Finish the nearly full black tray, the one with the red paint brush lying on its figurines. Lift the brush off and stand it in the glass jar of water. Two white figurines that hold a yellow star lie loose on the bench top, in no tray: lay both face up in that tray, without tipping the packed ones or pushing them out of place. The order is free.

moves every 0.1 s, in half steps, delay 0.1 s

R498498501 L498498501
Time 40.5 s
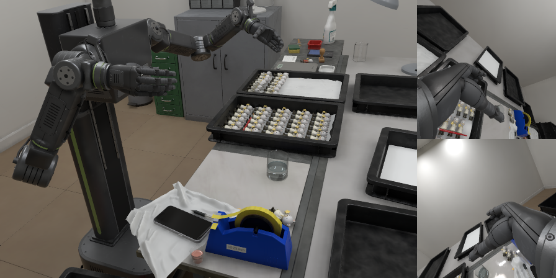C529 R466560445587519546548489413080t513490603i518589604m503590605r489590602l476588586e375618446 L544576569489519402406467504081t513510603i518411604m503411605r489410602l476412586e480602655

Rm500499500
Ri498500500m500484499r500491501l500498501
Ri496500500m500463488r500464495l502480506
Ri496500500m501454468r502447472l505455497
Rm502466464r502458456l506449473
Rm501486474r502482464l503470461
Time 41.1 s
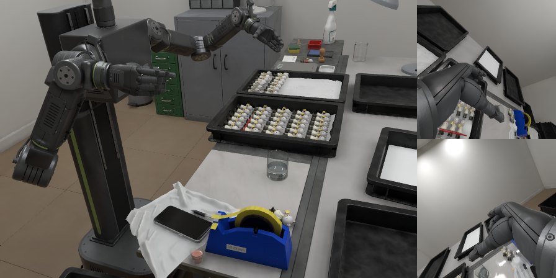C529 R466559445587519546548489413064t513490603i514589604m504544583r490541585l480552588e375618446 L544576569489519402406467504081t513510603i518411604m503411605r489410602l476412586e480602655

Rl501491472
Rm500499494l500500487
Rr500500496l501500495
R499500502502498499500
R503498512508494498500
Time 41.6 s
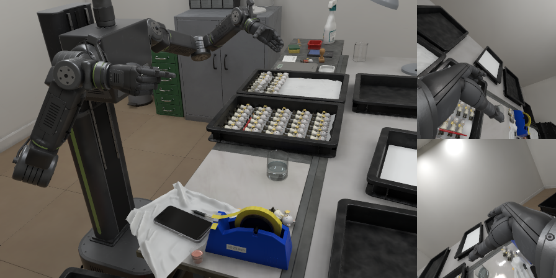C529 R466559445587519546548489413060t513489603i513588604m505537563r491533557l482532551e375618446 L544576569489519402406467504081t513510603i518411604m503411605r489410602l476412586e480602655

R512496528517486495500
R521494548533474493500
R529490569550462493500e526502495
R534484588569450494500e533502493
R535476605584440496500e542502493
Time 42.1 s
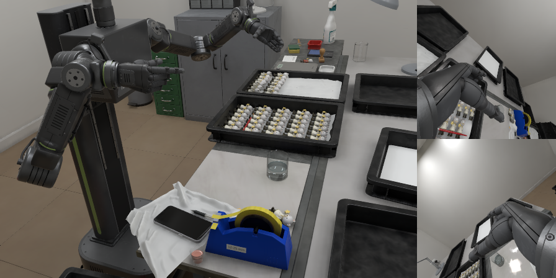C529 R470558454579504562562505421060t513489603i513588604m505536563r492533556l482533550e378618446 L544576569489519402406467504081t513510603i518411604m503411605r489410602l476412586e480602655

R532468618602428503500e552502492
R528462627618418514500e560500492
R523454631630408529500e568496492
R519450630639400545500e575492492
R519448623646392566500e580486491
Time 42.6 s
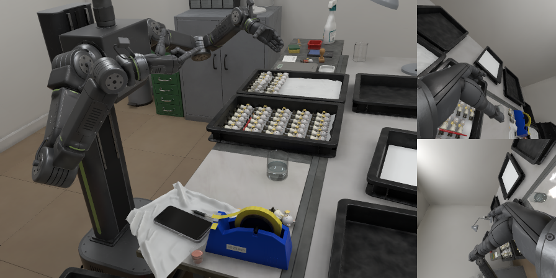C529 R476548482536443574584554500060t513489603i513588604m505536563r492533556l482533550e392618444 L544576569489519402406467504081t513510603i518411604m503411605r489410602l476412586e480602655

R524454618649384590500e585482491
R534464611647378615500e587474493
R546480610641374638500e590466494
R561500610632374659500e590458496
R574522619622376676500e593450498
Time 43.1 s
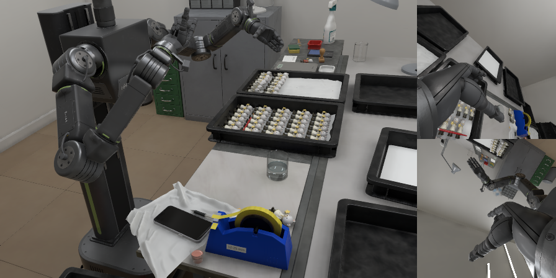C529 R483540502549418530503536593060t513489603i513588604m505536563r492533556l482533550e406614443 L544576569489519402406467504081t513510603i518411604m503411605r489410602l476412586e480602655

R583540629612382689500e598440500
R587556644598394699500
R585568661582414702500
R575582670558438698500
R560600668534462688500
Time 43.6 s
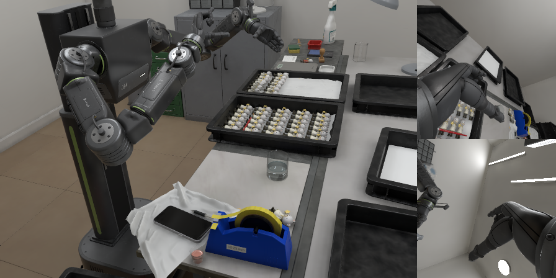C529 R503552532585499552465425556060t513489603i513588604m505536563r492533556l482533550e428601444 L544576569489519402406467504081t513510603i518411604m503411605r489410602l476412586e480602655

R542622648510488675500
R527642615492512662500e589342553
R515654571478534649500e567332556
R508652523467554631500e551336565
R506640476460572612500e533340570
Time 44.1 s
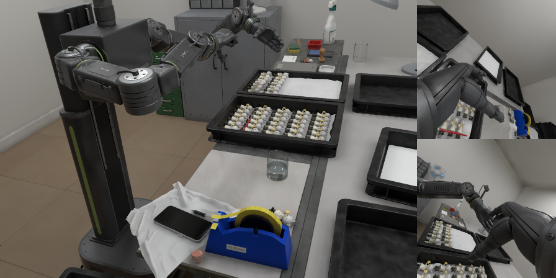C529 R509582559535575555560436548060t513489603i513588604m505536563r492533556l482533550e449573453 L545576569489519402406467504081t513510603i518411604m503411605r489410602l476412586e480602655

R504616439456584591500e517348572
R503588412455590570500e505360573
R501560396456590551500e495376572
R499534390458586536500e490394569
R498516395463580525500e486412562
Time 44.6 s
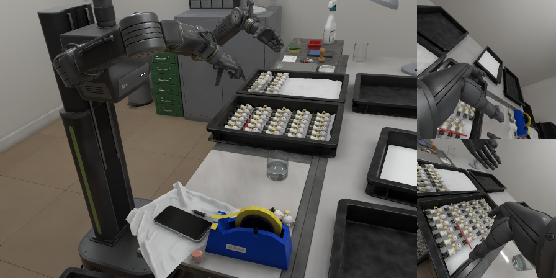C529 R510604544504598518600495505060t513489603i513588604m505536563r492533556l482533550e453543467 L544576569489519402406467504081t513510603i518411604m503411605r489410602l476412586e480602655

R497500405469568515500e486428556
R496494422475556507500e487446545
R495490443480540503500e490462534
R495492466488524501500e494478522
hold
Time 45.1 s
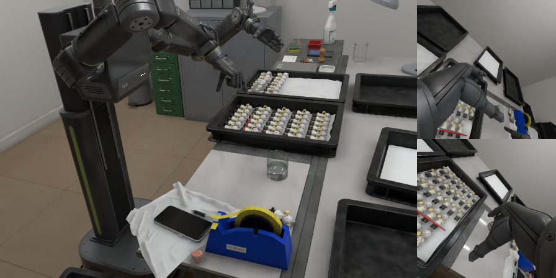C529 R509605526499600499593501463060t513489603i513588604m505536563r492533556l482533550e450528477 L544576569489519402406467504081t513510603i518411604m503411605r489410602l476412586e480602655

R496496495
R497498497498502501500
hold
hold
hold
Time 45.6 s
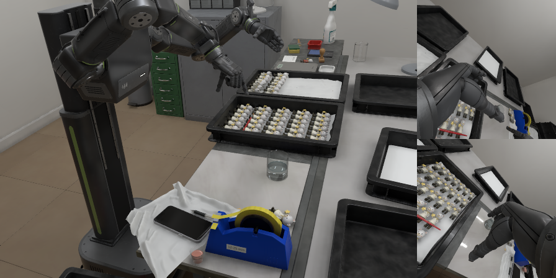C529 R509604524498600497591500459060t513489603i513588604m505536563r492533556l482533550e449527478 L545576569489519402406467504081t513510603i518411604m503411605r489410602l476412586e480602655

hold
R496500501
R494498500
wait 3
R498502501i499499500
R502512508t500506501i499494501
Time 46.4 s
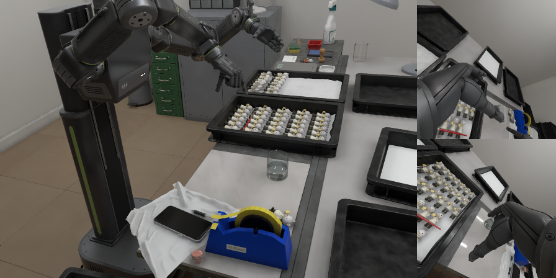C529 R509604525498600497591500460060t513489603i513588604m505536563r492533556l482533550e449527478 L544576569489519402406467504081t513510603i518411604m503411605r489410602l476412586e480602655

R507524517t500509500i499489494
R512536528t500511495i500490491
R517546533t500513488i501493487
R519552538t500511488i501492490
R519554538t501511492i501490495
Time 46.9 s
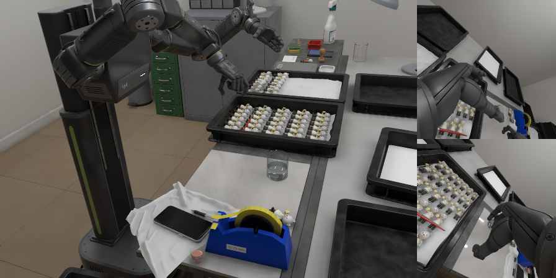C529 R511609528498600496591500460038t513504599i513572597m505536563r492533556l482533550e453530482 L545576569489519402406467504081t513510603i518411604m503411605r489410602l476412586e480602655

R517554539t501511496i501490498
R519554538501498498500t501509498i501490499e538560525
R519554540t501510499i501495499e538572519
R519554540i500495500e537580515
R519554538t499498500i500498499m500500499e534582518
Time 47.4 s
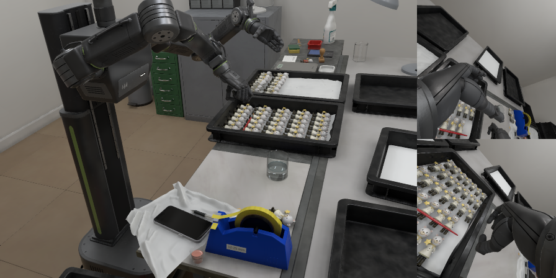C529 R515621537498600497592500460015t514519590i514558591m505536563r492533556l482533550e461541489 L544576569489519402406467504081t513510603i518411604m503411605r489410602l476412586e480602655

R517552539t500504498i502489496m500500498r500500498l500500498e530582519
R515546533t500499500i500498500m501500500r500501500l500501500e523576517
R511536526t501502501m500500501l500500501e518568512
R506522515t500503499i500498500m500501500r500501500l500500501e510546506
Rt501512495i502489495m500500498r500500497l500500498
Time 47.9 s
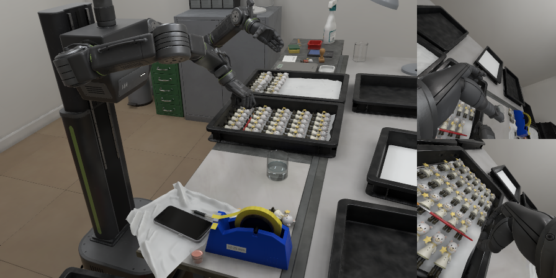C529 R519632545498600497592500460009t514523590i515553591m505536562r492534556l482533550e467557493 L545576569489519402406467504081t513510603i518411604m503411605r489410602l476412586e480602655

Rt500501499i500500501m500500501r500499500l501500500
Rt500497502i499506503m500500501r500500501l500500501
Rl500500501
hold
R497506497i500501500
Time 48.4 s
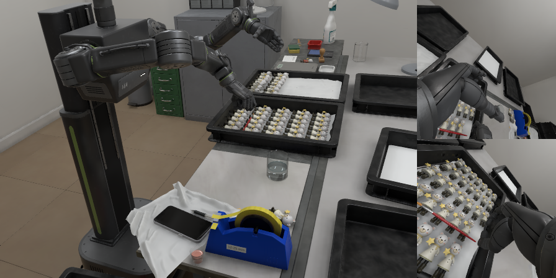C529 R520633546499600497592500460007t515525590i515554592m505537562r492534555l482533550e468560493 L544576569489519402406467504081t513510603i518411604m503411605r489410602l476412586e480602655

R494518493e503534489
R491538490e503560481
R489554484e501580475
R489566482e498588476 Le503502497
R487568483500500500500e494586479
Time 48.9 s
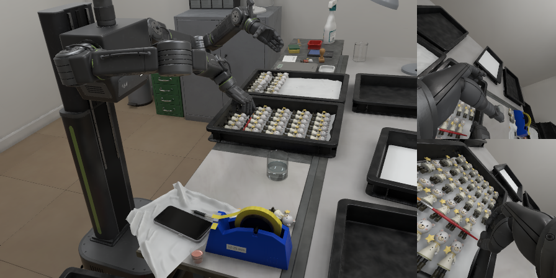C529 R519638544499600497592500460008t515525590i515554592m505537562r492534556l482533550e468567490 L544576569489519402406467504081t513510603i518411604m503411605r489410602l476412586e480602655

R490562486e491580482
R492554492e492570492
R495542495e490560494
R497530497e491548496
R498520499
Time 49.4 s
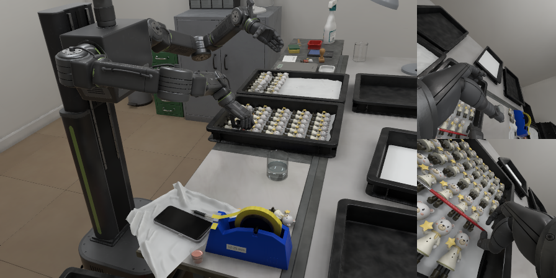C529 R518651542498600497592500460008t515525590i515554592m505537562r492534556l482533550e466583487 L544576569489519402406467504081t513510603i518411604m503411605r489410602l476412586e480602655

hold
L498500499
hold
hold
hold
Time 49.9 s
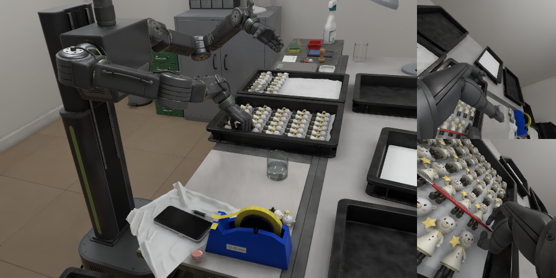C529 R518654542498600496592500460008t515525590i515554592m505537562r492534556l482533550e466587487 L545576569489519402406467504081t513510603i518411604m503411605r489410602l476412586e480602655

Rt500503500i500497500
Rt500505500i500495500
Ri500495500
Ri501495500
Ri501495500
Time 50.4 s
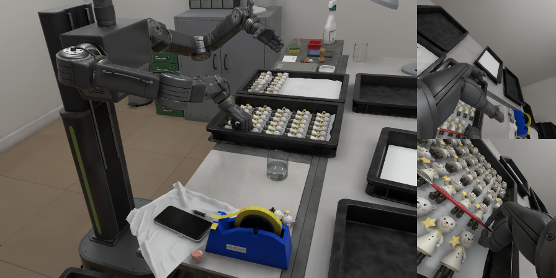C529 R518654542498600496592500460001t515529591i515550592m505537562r492534556l483533550e466587487 L545576569489519402406467504081t513510603i518411604m503411605r489410602l476412586e480602655

Rt500502500i501495500
Rt500503500i501495499
Rt500504500i500496499
Rt500501499i500498499
Rt501503497i501496497m500500498r500500498l500500498
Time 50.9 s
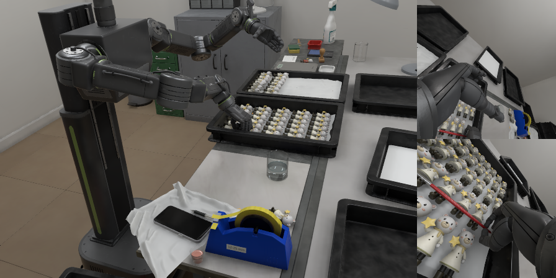C529 R518654542498600496592500460000t514531591i516545592m505537562r492534556l483533550e466587487 L545576569489519402406467504081t513510603i518411604m503411605r489410602l476412586e480602655

Ri501496497m500500497
Rt501505498i501495498r500500498l500500498
Rm500500497r500500498l500500498
Rr500500498
Rt500504498m500500497r500500498l500500498
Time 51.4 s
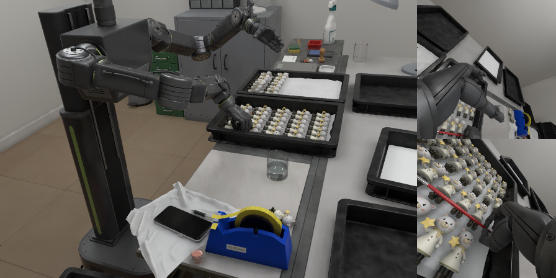C529 R518654542498600496592500460000t515531590i517544592m505537558r492534553l483533547e466587487 L545576569489519402406467504081t513510603i518411604m503411605r489410602l476412586e480602655

hold
Rm500500498r500500498l500500498
R497488497t501506497i500493496m500500498r500500498
R498474499t501507497i500493495r500500498l500501499e506472500
R498450499i501493495m500501498r500501498l500501499e507450496
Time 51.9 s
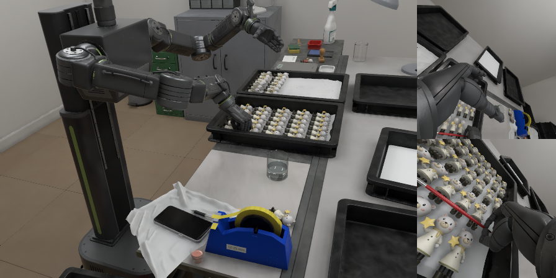C529 R518653542498600497592500460000t515531590i516544592m505537555r492534550l483533544e466587486 L545576569489519402406467504081t513510603i518411604m503411605r489410602l476412586e480602655

R498432501t501505498i501495497e508432498
R498416499t501503499i501497499l500501499e508420500
R498410494498500501500m500500501r499501500l499500500e504414499
R504404484492496502500i501496498l500500501e499410498
R512398468485490504500t501504498r500501501e492388500
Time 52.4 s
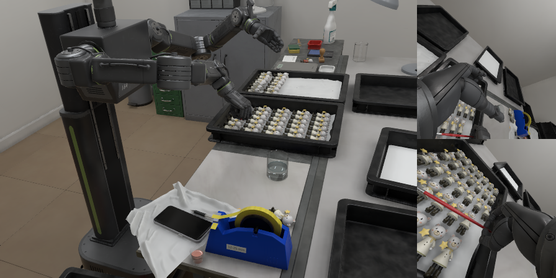C529 R518638541499600496592500460000t515531590i516544592m505538554r492535548l482534544e467573486 L544576569489519402406467504081t513510603i518411604m503411605r489410602l476412586e480602655

R517398450476484504500m500500501e485376504
R521398434470480504500r500500501e474370505
R526400427466478505500i500495497e468374513
R528400420462478506500i500496497e464390512
R529406415462478506500e465416501
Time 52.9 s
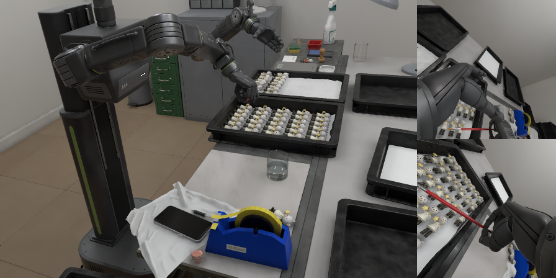C529 R522617529497597477596496473000t515531590i516544592m505538555r492535549l482534544e463548486 L545576569489519402406467504081t513510603i518411604m503411605r489410602l476412586e480602655

R531416409462478506500t501505498i501495497r500500499e470444488
R533432400462476506500m500500499l500500499e475466478
R537448393460476507500t501506497i501494496r500501498e480486466
R537462386460476507500t501507497i502493496m500500498
R541474383462476506500t501508496
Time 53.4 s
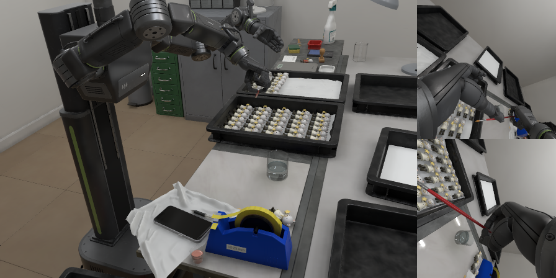C529 R530602508499587451600496491000t515531590i516544592m505538554r492536548l482534544e457535483 L544576569489519402406467504081t513510603i518411604m503411605r489410602l476412586e480602655

R540480381462476506500l500501499e490516455
R540482379462476504500t502507497i497493495e490528449
R540484379462476504500r500500499e491540442
R539484377462476504500e490536449
R538484382464478506500
